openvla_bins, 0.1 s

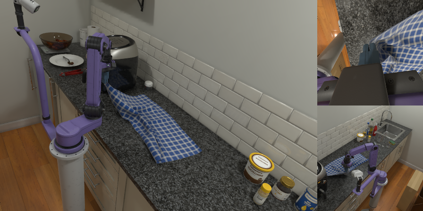R -309 -142 1264, -16 83 53, 65 -31 69, 2. Camera 809, 16 -83 -53

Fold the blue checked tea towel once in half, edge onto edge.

124 131 125 128 128 128 0
